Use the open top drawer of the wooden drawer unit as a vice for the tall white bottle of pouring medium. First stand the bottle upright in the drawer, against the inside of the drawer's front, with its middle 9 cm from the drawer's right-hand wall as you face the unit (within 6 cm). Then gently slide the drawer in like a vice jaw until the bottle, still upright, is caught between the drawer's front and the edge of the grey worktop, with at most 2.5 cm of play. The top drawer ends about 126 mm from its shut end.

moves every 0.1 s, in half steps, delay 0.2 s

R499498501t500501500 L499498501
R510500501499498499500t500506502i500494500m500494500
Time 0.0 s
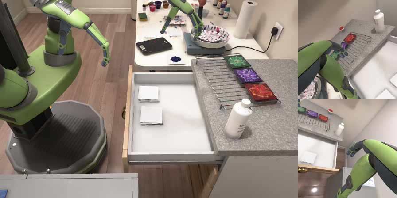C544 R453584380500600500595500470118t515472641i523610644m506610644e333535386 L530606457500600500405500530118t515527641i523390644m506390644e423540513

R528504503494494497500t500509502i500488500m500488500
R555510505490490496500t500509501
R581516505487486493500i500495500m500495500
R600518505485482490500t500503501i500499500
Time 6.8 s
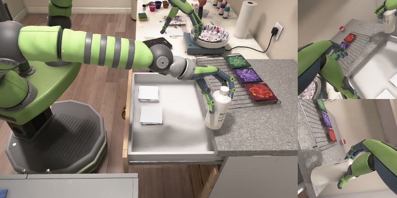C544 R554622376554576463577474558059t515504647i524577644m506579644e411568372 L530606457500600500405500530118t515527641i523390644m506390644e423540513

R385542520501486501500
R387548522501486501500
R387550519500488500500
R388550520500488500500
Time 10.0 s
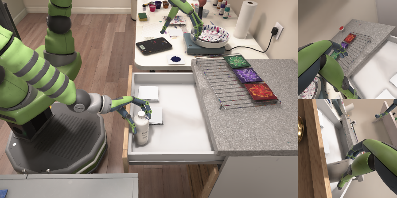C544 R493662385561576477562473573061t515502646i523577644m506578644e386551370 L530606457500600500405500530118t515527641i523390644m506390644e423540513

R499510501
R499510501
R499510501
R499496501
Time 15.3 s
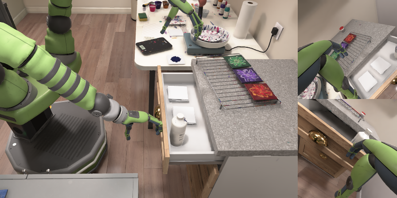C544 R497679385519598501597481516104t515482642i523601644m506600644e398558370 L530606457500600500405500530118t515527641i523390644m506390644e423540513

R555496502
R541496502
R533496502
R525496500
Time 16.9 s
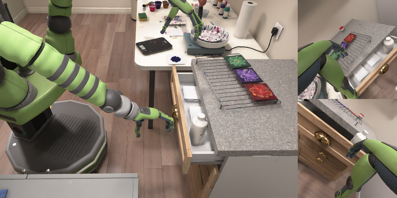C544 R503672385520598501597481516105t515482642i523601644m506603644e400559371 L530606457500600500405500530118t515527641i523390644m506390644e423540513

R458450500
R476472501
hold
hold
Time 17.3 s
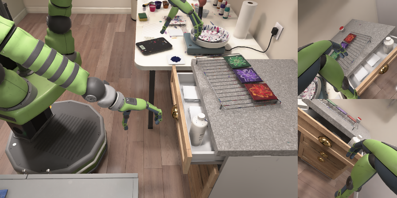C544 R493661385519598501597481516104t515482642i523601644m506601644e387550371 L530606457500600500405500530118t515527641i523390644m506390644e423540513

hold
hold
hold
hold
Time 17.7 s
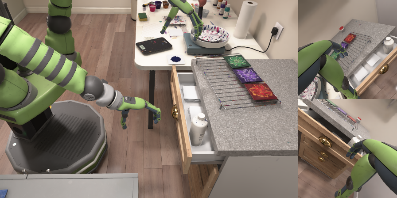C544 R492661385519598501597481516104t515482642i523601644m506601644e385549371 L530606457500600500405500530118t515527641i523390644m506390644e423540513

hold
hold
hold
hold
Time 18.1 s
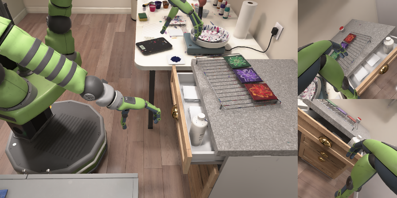C544 R492661385519598501597481516104t515482642i523601644m506601644e385549371 L530606457500600500405500530118t515527641i523390644m506390644e423540513

done
